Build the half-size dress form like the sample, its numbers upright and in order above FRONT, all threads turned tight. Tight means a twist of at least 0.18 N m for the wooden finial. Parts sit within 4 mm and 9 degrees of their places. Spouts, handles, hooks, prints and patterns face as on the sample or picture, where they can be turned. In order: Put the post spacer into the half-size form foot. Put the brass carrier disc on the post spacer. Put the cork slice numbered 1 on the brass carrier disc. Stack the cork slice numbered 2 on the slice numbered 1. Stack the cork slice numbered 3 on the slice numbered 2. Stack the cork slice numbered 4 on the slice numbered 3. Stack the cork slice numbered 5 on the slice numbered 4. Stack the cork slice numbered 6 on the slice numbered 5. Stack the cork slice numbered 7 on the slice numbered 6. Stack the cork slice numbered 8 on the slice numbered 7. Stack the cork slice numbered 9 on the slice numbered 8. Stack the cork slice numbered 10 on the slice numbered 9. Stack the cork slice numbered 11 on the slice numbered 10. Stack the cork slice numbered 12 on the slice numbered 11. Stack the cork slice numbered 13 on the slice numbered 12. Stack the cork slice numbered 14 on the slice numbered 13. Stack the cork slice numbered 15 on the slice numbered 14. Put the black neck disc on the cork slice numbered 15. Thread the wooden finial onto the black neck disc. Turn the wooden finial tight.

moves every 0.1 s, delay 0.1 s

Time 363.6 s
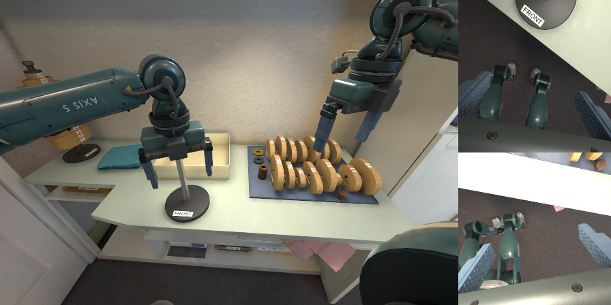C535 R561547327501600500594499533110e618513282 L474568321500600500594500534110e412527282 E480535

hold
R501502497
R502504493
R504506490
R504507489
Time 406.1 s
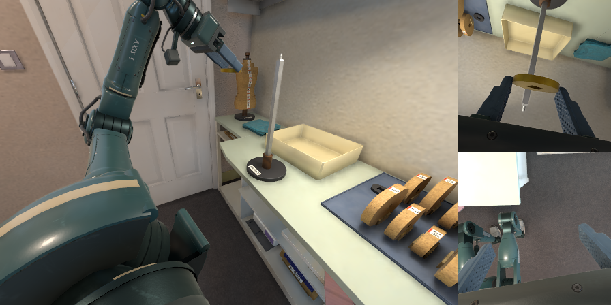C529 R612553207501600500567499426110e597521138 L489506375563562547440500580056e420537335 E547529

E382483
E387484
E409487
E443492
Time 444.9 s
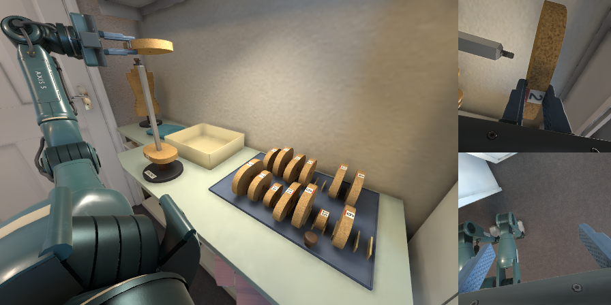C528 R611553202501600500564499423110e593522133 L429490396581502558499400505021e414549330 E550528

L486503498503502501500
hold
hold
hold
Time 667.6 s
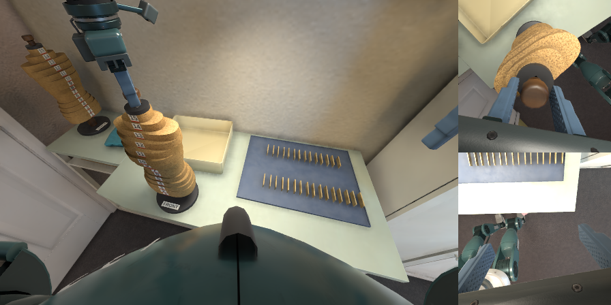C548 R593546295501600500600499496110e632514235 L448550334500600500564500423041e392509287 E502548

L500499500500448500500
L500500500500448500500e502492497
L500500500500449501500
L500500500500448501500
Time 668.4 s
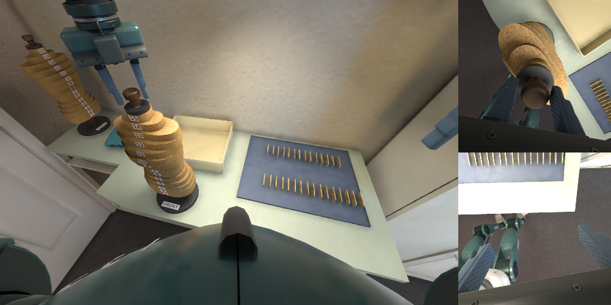C548 R593546295501600500600499496110e632514235 L449550334500600500577500564041e393502284 E502548

L499500500500448500500e503491496
L499500500501448500500
L500500500501449500500
L500500500500457500500
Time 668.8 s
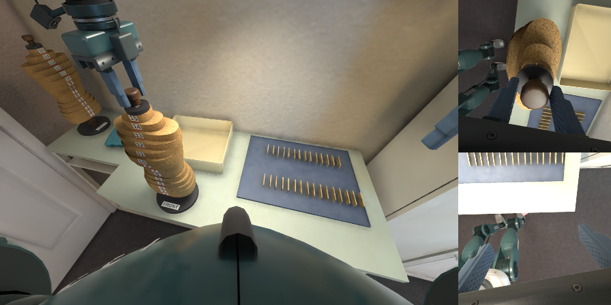C548 R593546295501600500600499496110e632514235 L448550334500600500509500600041e394499283 E502548

L500500500500470500494e503492497
L500500500500490500500
L500501500500511500494
L500501500500531500494
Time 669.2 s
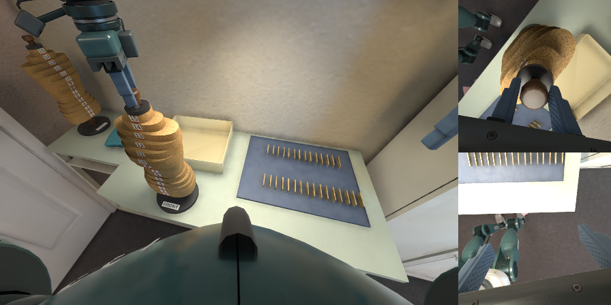C548 R593546295501600500600499496110e632514235 L448550334500600500478500598035e394498282 E502548

L500500500500545500500
L500500500499551500494e498508504
L500500500499553500500
L500500499499552500500
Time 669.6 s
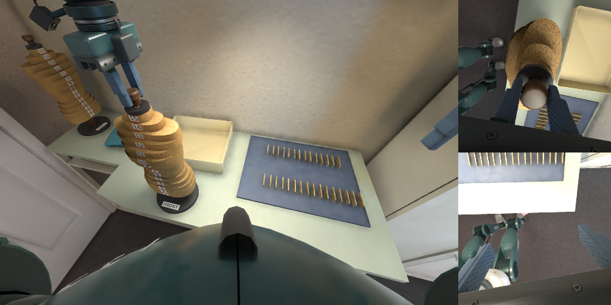C548 R593546295501600500600499496110e632514235 L448550334500600500544500590031e393502284 E502548

L500500499499552499500e498506503
L500500499499552499500
L500500499499552500500
L500500499499553500500e499507503
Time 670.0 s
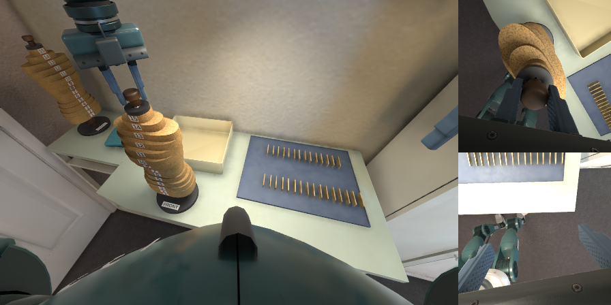C548 R593546295501600500600499496110e632514235 L448550334500600501591500542031e392504285 E502548

L500500499499552500500
L500500499499552500500
L499500499499552500500e499506503
L499500499499552500500
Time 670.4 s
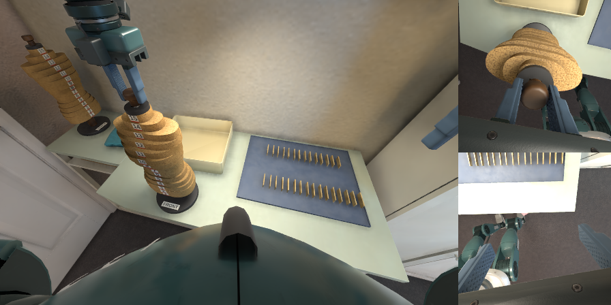C548 R593546295501600500600499496110e632514235 L449550334500600501594500465031e392507287 E502548

L499500499499552500500
L499500499499552499500e500504502
L499500499499552499500
L499500499498552500500
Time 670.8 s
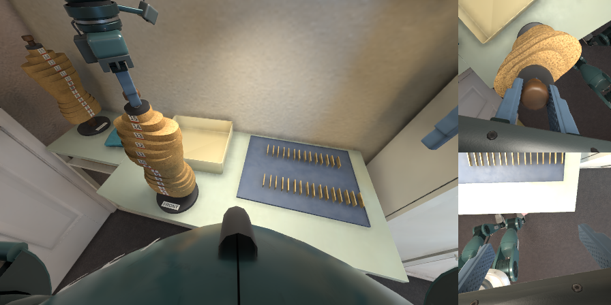C548 R593546295501600500600499496110e632514235 L449550334500600501532501405031e391510288 E502548

L499500499498552500500
L499500499498552500500e500505503
L499500500498552500500
L499500500498552500500
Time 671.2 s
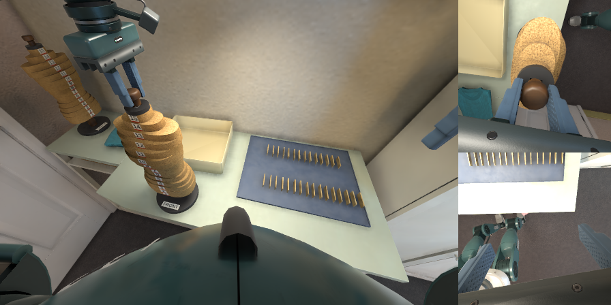C548 R593546295501600500600499496110e632514235 L449550334500600502464501407031e391513289 E502548

L499499500498552500500e502503503
L499499500498552501500
L499499500499552501500
L499499500499552501500e502503503
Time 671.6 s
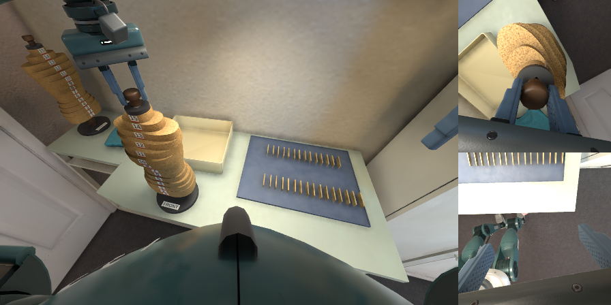C548 R593546295501600500600499496110e632514235 L449550334501600501405501469031e391516290 E502548

L500499501499551501500
L500499501500543501500
L500499501500532500500
L500499501500517500500
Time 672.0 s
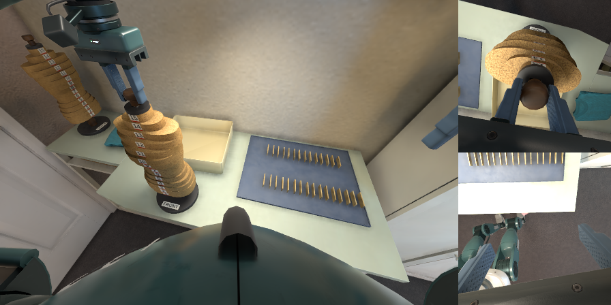C548 R593545295501600500600499496110e632514235 L448550334500600500405500531031e392518291 E502548

hold
hold
L500499501501493500510
L500499501501483501500e500494498
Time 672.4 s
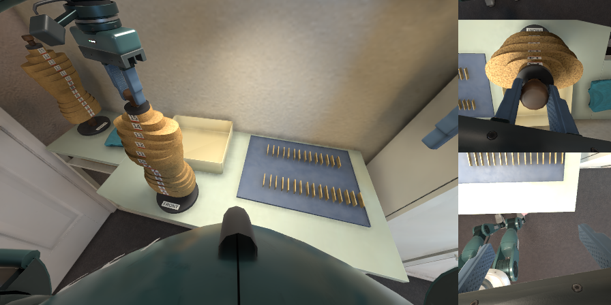C548 R593545295501600500600499496110e632514235 L448550334500600499411500545031e392518292 E502548

L500500500500467501500
L501500499500455500500
L501500500501449500500e499494497
L500500500501448501500
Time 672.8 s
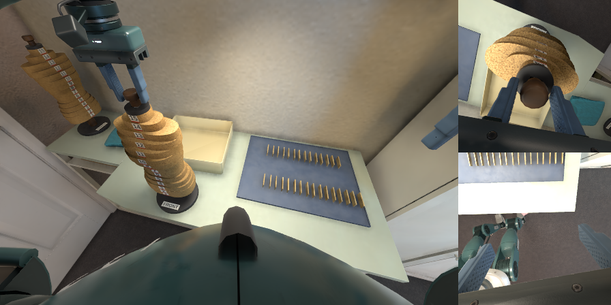C548 R593546295501600500600499496110e632514235 L448550334500600500400500501041e391517291 E502548

L500500500500448501500
L500501500500447500500e500495497
L500500500500448500500
L500499500500448500500
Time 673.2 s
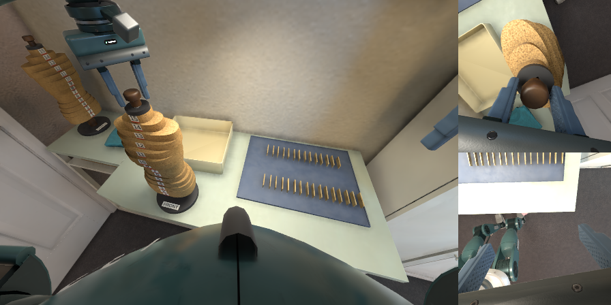C548 R593546295501600500600499496110e632514235 L449550334500600500429500430041e392514290 E502548

L500500500500448501500e500493497
L500500500500448501500
L500500500501448501500
L500500500501448501500e500493496
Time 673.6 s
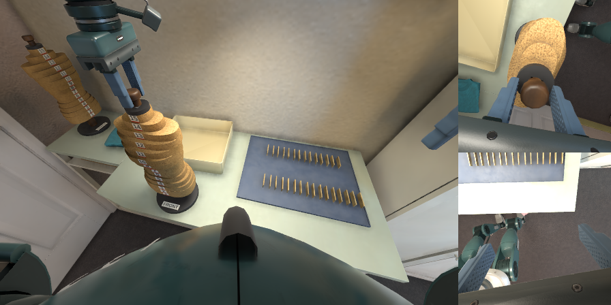C548 R593546295501600500600499496110e632514235 L449550334500600500499500400041e392511289 E502548

L500500500500448500500
L500499500500448500500
L500500500500448500500e500493496
L500500500501448501500
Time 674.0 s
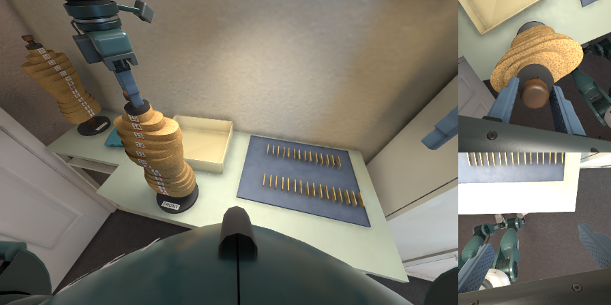C548 R593546295501600500600499496110e632514235 L449550334500600500578500437041e392508287 E502548

L500500500501449501500
L500500500500448500500e501493496
L500500500500447500500
L500499500500448501500
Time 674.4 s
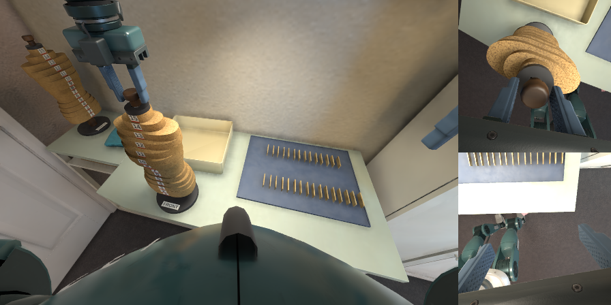C548 R593546295501600500600499496110e632514235 L448550334500600500600500510041e393505286 E502548

L500500500500448501500e501492496
L500500500501448500500
L500500500501448500500
L499500500500448500500e502491496
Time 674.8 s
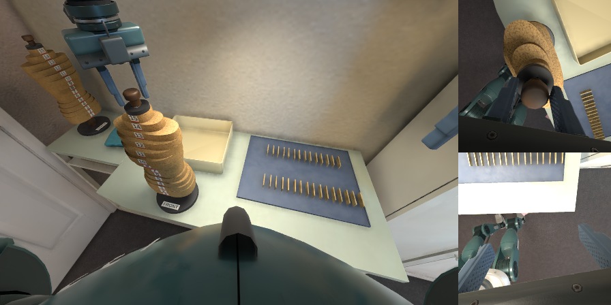C548 R593546295501600500600499496110e632514235 L449550334500600500563500578041e393502284 E502548

L500500500500448501500
L500500500501450501500
L500500500501458500500
L500500500500469500494e502494496
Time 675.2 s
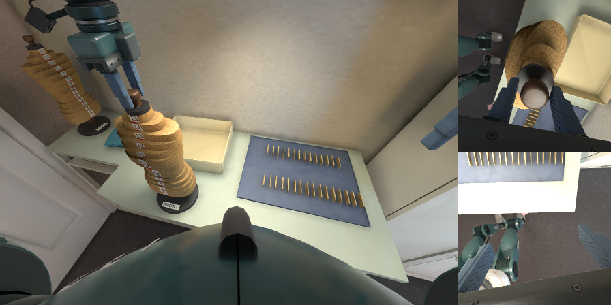C548 R593546295501600500600499496110e632514235 L448550334500600500493500600041e394499283 E502548

L500500500500490500500
L500501500500511500494
L500501500500531500494
L500501500499545500494e497507503
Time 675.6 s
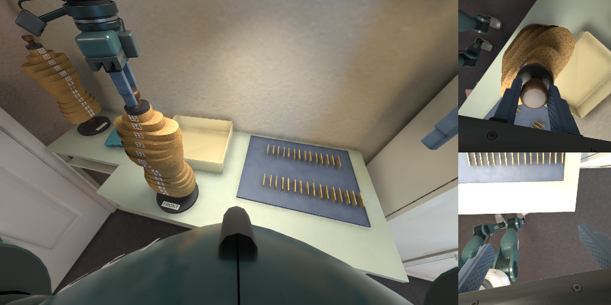C548 R593546295501600500600499496110e632514235 L448550334500600500488500599032e394499283 E502548

L500501500499552500500
L500501500499553499494
L500501499499553499500e497508503
L500501499499552500500
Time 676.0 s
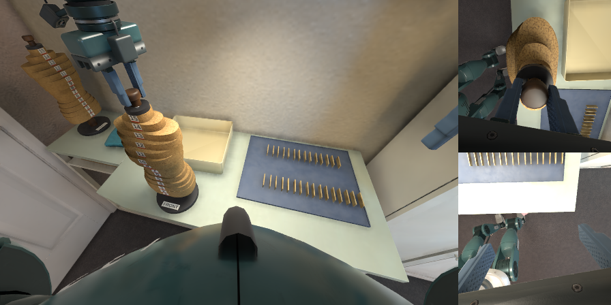C548 R593546295501600500600499496110e632514235 L449550334500600501560499580031e393503284 E502548

L500501499499552500500
L500501499499552500500e499506503
L500501499499553500500
L500501499499552500500
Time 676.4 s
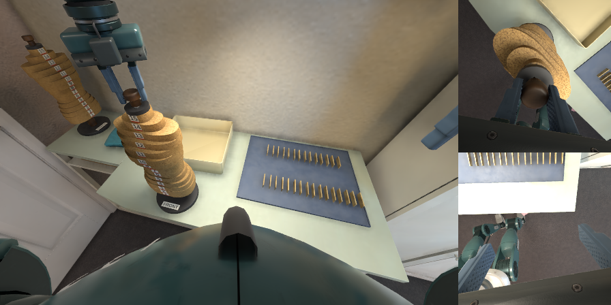C548 R593546295501600500600499496110e632514235 L449550334500600501599500513031e392506286 E502548

L500501499499552500500
L500501499499552500500e499506503
L499501499499552500500
L499501499499552500500
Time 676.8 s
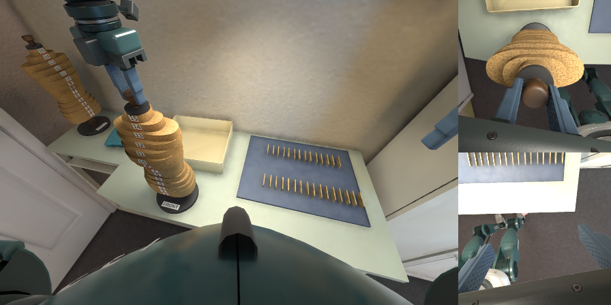C548 R593546295501600500600499496110e632514235 L449550334500600501579501439031e392509287 E502548

L499501499498552500500e500505503
L499501499498552500500
L499501499498552500500
L499501499498552499500e500505502
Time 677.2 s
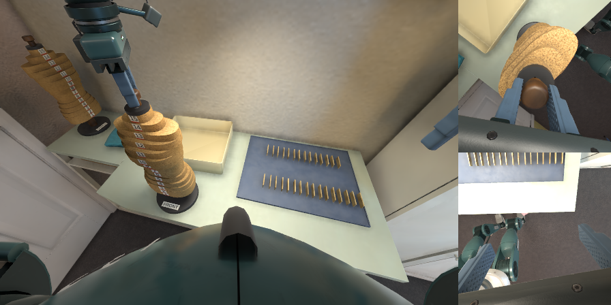C548 R593546295501600500600499496110e632514235 L449550334500600501522501402031e391511288 E502548

L499501499498552500500
L499501500498552500500
L499501500498552500500e501506504
L499501500498552501500
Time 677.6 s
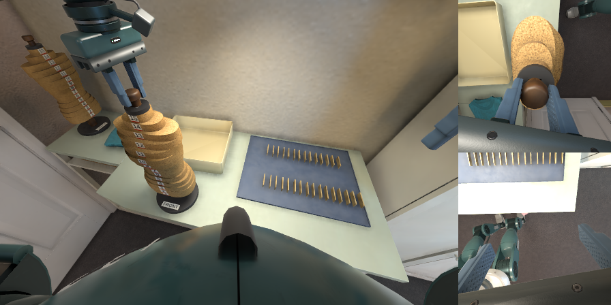C548 R593546295501600500600499496110e632514235 L449550334501600501438501421031e391514290 E502548

L499500500499552501500
L499500500499552501500e502503503
L500500500499552501500
L500500500499550501500
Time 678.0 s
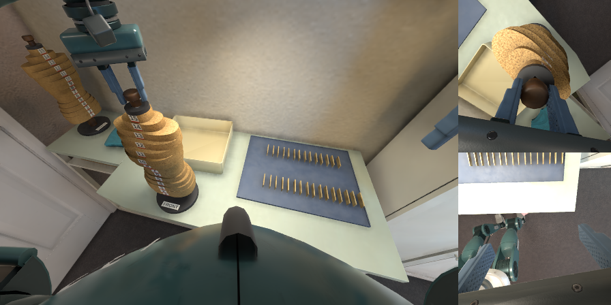C548 R593546295501600500600499496110e632514235 L448550334501600501402501479031e391516290 E502548

L500500500499542501500e501502502
L500500500500532500500
L500500500500518500500
hold
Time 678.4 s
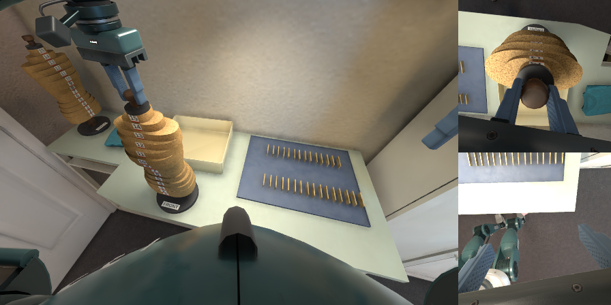C548 R593546295501600500600499496110e632514235 L448550334500600500409500541031e391518291 E502548

hold
L500500500500492500510
L500500500500482501500
L500500500500468501500
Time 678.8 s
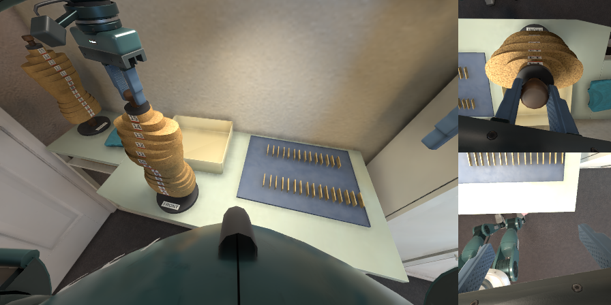C548 R593546295501600500600499496110e632514235 L448550334500600500407500538036e392518291 E502548

L500500500501455500500e499494497
L500500500501449500500
L500500500500449501500
L500500500500448501500e501494498
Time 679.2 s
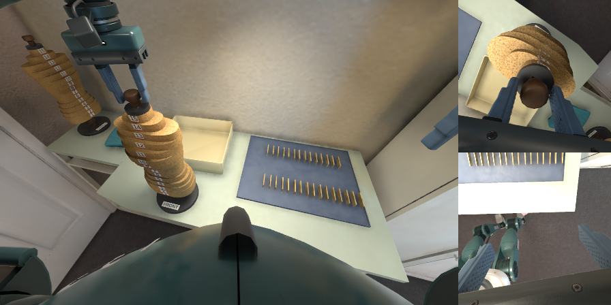C548 R593546295501600500600499496110e632514235 L448550334500600500402500482041e391516291 E502548

L500500500501448500500
L500500500501448500500
L500500500500448500500e500493497
L500500500500447501500
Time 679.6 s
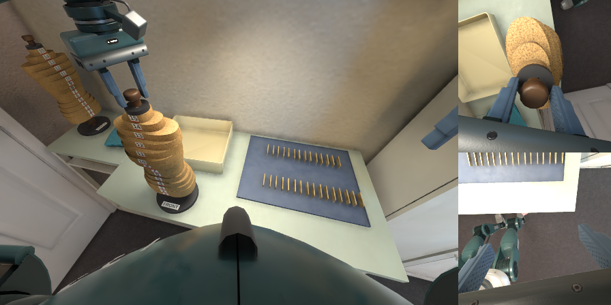C548 R593546295501600500600499496110e632514235 L448550334500600501443501418041e391514290 E502548

L500500500500448501500
L500500500500448500500e501493497
L500500500500447500500
L500500500500448501500
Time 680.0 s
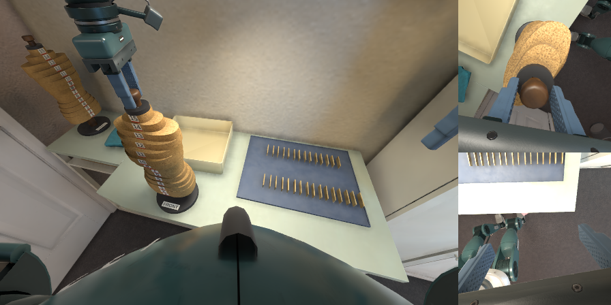C548 R593546295501600500600499496110e632514235 L448550334500600500519500402041e392511288 E502548

L500500500501448501500e501493497
L500500500501448500500
L500500500500448500500
L500500500500448500500e501493497
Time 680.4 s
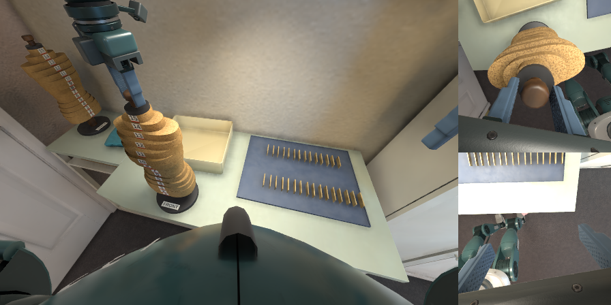C548 R593546295501600500600499496110e632514235 L449550334500600500583500444041e392508287 E502548

L500500500500448501500
L500500500500448501500
L500500500501448500500e502492496
L500500500501448500500
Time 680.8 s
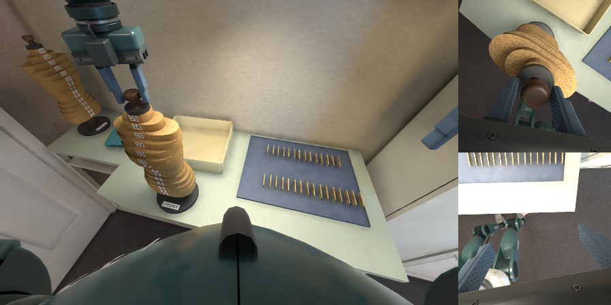C548 R593546295501600500600499496110e632514235 L448550334500600500598500520041e392506286 E502548

L500499500500448501500
L500500500500448501500e502491496
L500500500501447500500
L499500500501448500500
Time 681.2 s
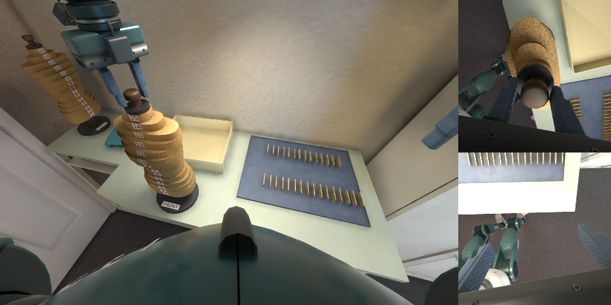C548 R593546295501600500600499496110e632514235 L449550334500600500555500584041e393502284 E502548

L499500500500450500500e503491496
L500500500500457500500
L501500500500469501497
L500500500500490501496
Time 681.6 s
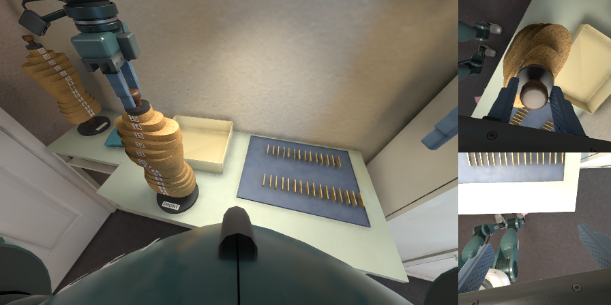C548 R593546295501600500600499496110e632514235 L448550334500600500485500599041e394498282 E502548

L499501500500511500497
L500501500500531499500
L500500500500545499497e498506503
L500500500500551500500
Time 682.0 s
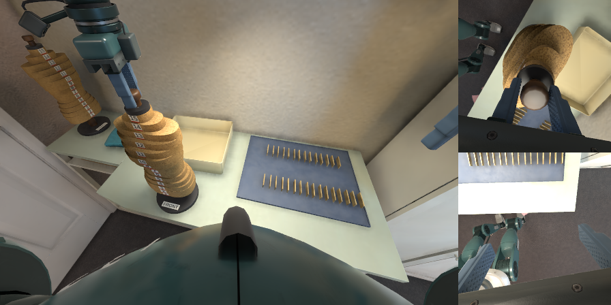C548 R593546295501600500600499496110e632514235 L449550334500600500506500600033e394500283 E502548

L500500500500552500497
L500500499499552499500e498508504
L500500499499552499500
L500500499499553500500
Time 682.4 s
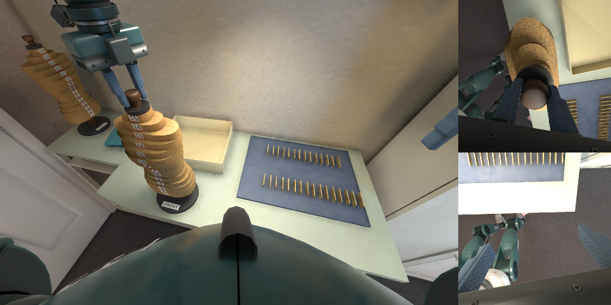C548 R593546295501600500600499496110e632514235 L448550334500600500568500574032e393503284 E502548

L500500499499552500500e499506503
L500500499499552499500
L500500499499553500500
L500500499499552500500e499506502
